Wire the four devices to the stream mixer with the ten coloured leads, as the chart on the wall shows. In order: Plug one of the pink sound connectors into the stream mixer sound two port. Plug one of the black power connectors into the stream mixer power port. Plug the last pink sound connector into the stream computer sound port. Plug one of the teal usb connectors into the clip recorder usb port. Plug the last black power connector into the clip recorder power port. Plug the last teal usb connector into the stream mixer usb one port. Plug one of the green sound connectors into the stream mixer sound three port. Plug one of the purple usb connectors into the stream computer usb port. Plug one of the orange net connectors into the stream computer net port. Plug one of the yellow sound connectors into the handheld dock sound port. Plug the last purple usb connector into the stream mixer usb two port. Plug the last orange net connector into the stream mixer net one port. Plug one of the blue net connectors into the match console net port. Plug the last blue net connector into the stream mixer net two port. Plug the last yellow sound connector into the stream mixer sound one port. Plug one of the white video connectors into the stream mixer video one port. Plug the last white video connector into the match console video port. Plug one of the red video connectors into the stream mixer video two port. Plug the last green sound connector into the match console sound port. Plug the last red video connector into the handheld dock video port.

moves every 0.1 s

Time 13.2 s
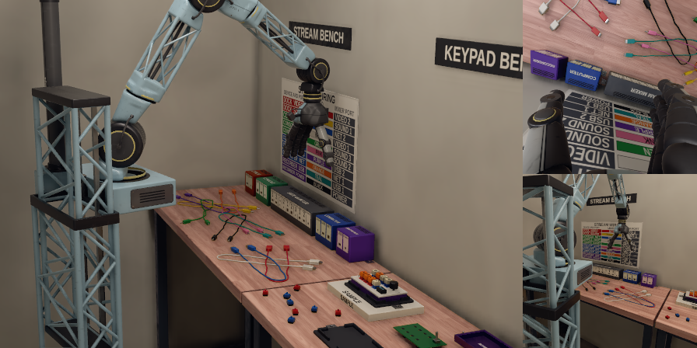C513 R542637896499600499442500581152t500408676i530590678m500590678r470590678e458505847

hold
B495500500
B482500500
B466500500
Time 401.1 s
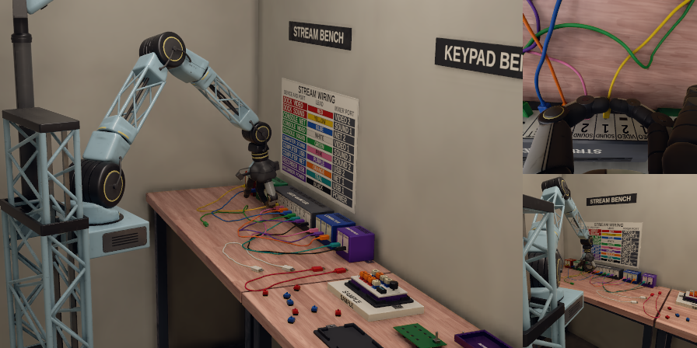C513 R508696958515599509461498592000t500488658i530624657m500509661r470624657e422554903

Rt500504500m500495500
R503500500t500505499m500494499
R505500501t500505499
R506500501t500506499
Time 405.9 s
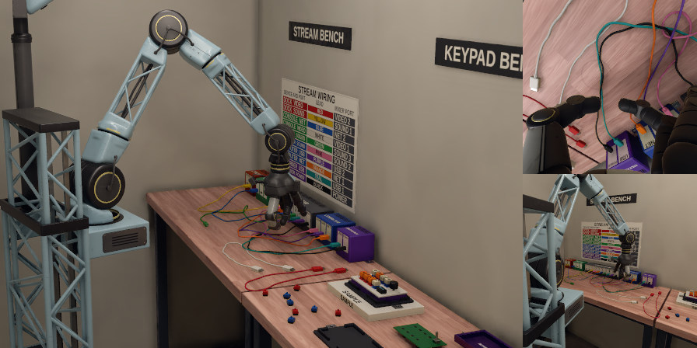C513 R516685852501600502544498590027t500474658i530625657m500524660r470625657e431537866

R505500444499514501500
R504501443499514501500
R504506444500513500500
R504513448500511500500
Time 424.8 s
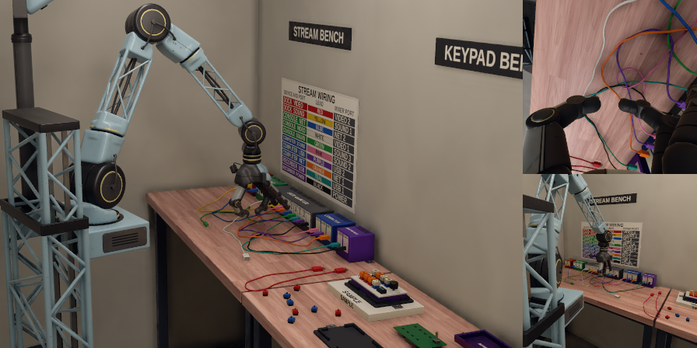C513 R494684884500600501580500559027t500474658i530624657m500524660r470625657e415531868

R494500443499525500500e496494487
R495501442499525500500e497495488
R495506444499524500500e503498490
R496512447499521500500e510501492
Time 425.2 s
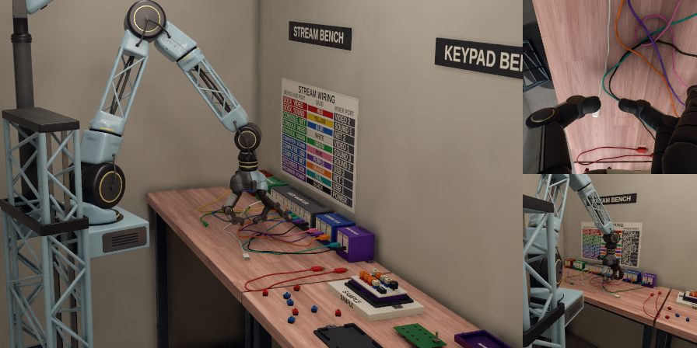C513 R491685860500600501596500527027t500474658i530624657m500524660r470625657e415529862

R497521457499515500500e519506499
R497528468499508500500e525510503
R498526481
R499518489
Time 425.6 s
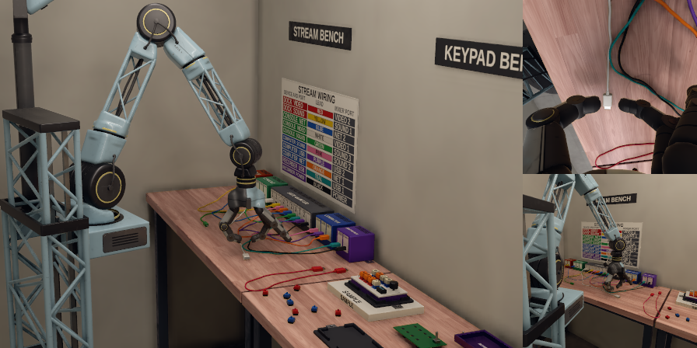C513 R490695846500600500599500513027t500474658i530624657m500524660r470625657e423532862

R500509495500500500500
hold
R500500500
hold
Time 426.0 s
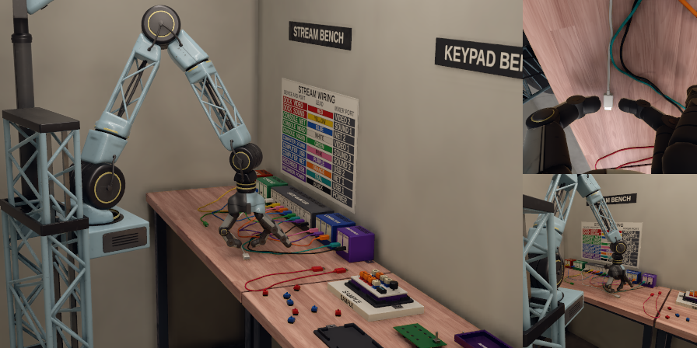C513 R490697845500600500599500512027t500474658i530624657m500524660r470625657e426533862

hold
hold
R499499498500498500500
R499498496500497500500
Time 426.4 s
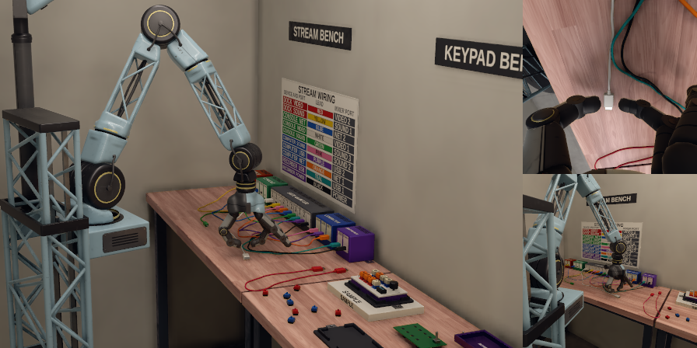C513 R489697844500600500599500514027t500474658i530624657m500524660r470625657e426533861

R499499496
hold
hold
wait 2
R500500497
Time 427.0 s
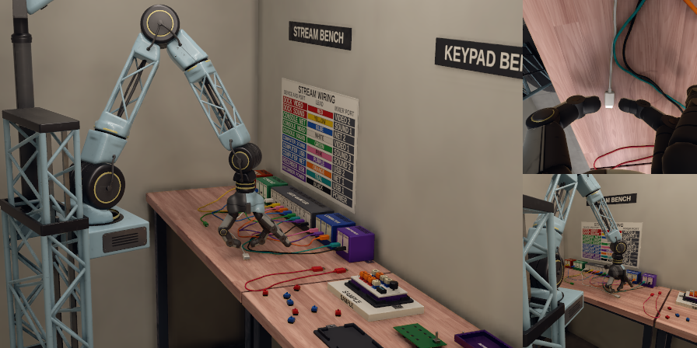C513 R489697844500600500599500515027t500474658i530624657m500524660r470625657e426532861

R501500494499500499500
R501500494
hold
hold
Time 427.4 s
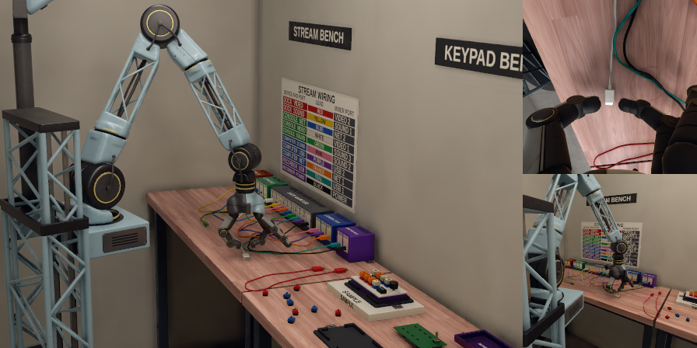C513 R489697842501600499599499515027t500474658i530624657m500524660r470625657e426532860

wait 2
R500501501498500499500
R500502502496500498500
R499504504494500497500
R499505504492500496500
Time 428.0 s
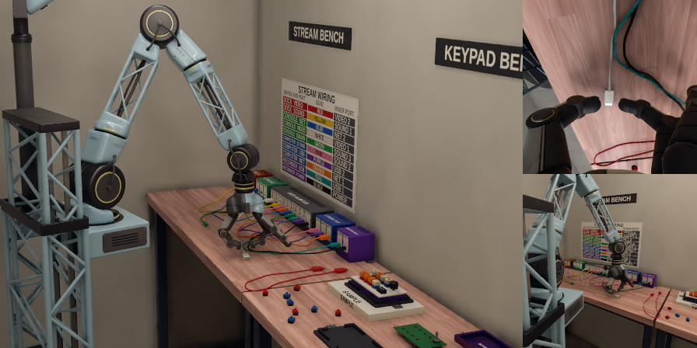C513 R490698843503600495599498515027t500474658i530624657m500524660r470625657e424533864

R499507505490499496500
R499508506488499495500
R499507505490500495500
R499506504492500496500
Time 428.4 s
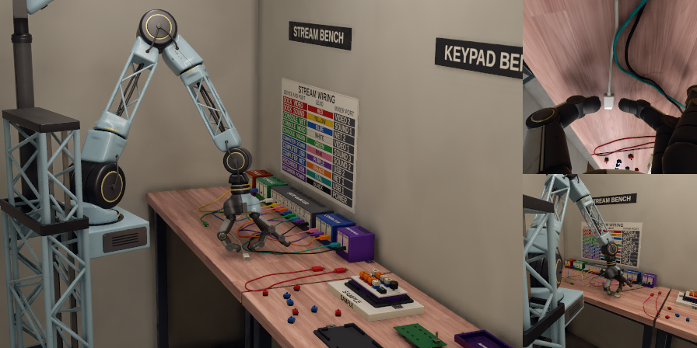C513 R489701844509598480598494516027t500474658i530624657m500524660r470625657e420537878

R500509501495500498500
R500512501t500504500m500498500
R500508500t500507500m500495500
Rm500495500
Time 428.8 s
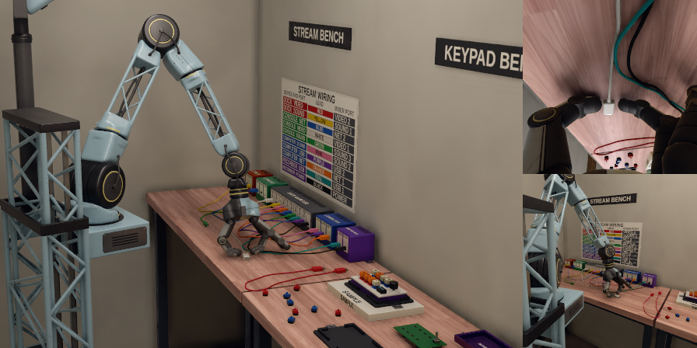C513 R489704845511596476598493517025t500475658i530624657m500523660r470625657e421541884

Rm500495500
R500500500t500503500m500495500
Rt500499500m500498500
Rt500504497i500497503m500490495r500497503
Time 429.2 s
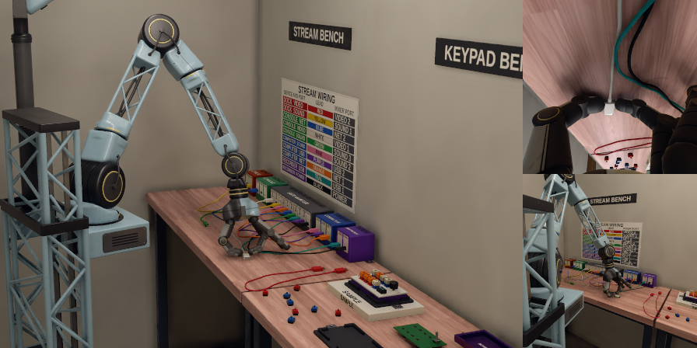C513 R489704845511596476598493517015t500480659i530624657m500518661r470625657e421541884

Rt500510493i500494505m500481488r500493506
R500499500t500516490i500493506m500475483r500493506
R500493500i500492506m500477485r500492506
R500485500t500517490i500492506m500475485r500492506
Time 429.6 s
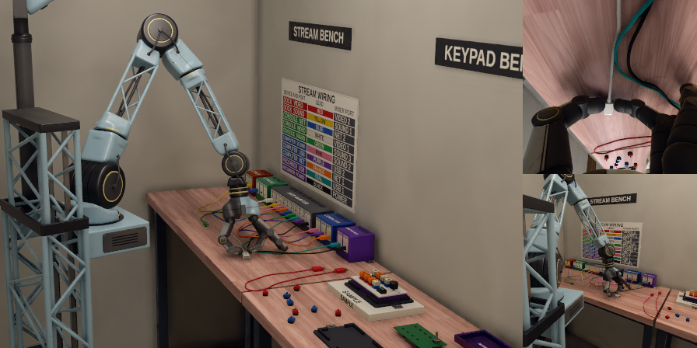C513 R489703845511597476598493517012t500481658i530616664m500516659r470616664e420541884

R500477500i500492506r500492506
R500470500500499500500i500492505r500492505
R500463502499497500500t500517489i500492505r500492505e466485491
R499457505499494500500i500492505r500492505e461482485
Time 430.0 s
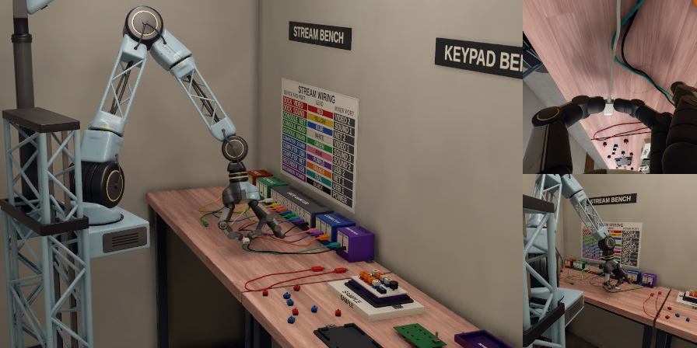C513 R489689845512596476598493519012t500481658i530606670m500516660r470607670e410535880

R497458514500485500500i500492505r500492505e459479475
R496463522500475500500i500492504r500493504e462477464
R495468528499467500500
R494471532499463500500
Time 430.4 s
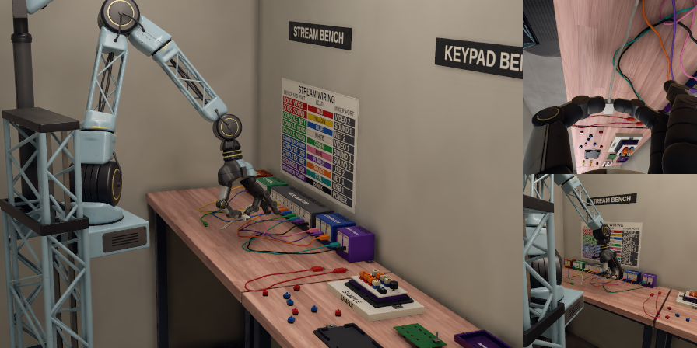C513 R488674855520596482584493554012t500481658i530598675m500516660r470599675e394526866

R494475532500464500500i500496501
R495478528500468500500
R497483522500475500500
R498488516500482500500
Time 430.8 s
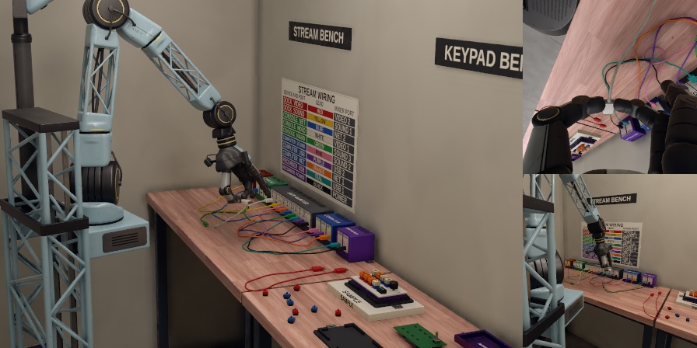C513 R486666866525596492554493584012t500481658i530594676m500516660r470599675e389520845

R499493509500490500500
R499497504500496500500
hold
R500500500501500500500
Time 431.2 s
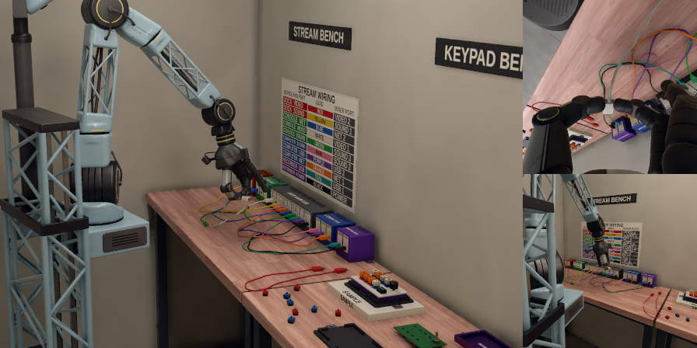C513 R486665867526596493549493587012t500481658i530594676m500516660r470599675e389519840

hold
hold
R498500503
R496499508502499501500
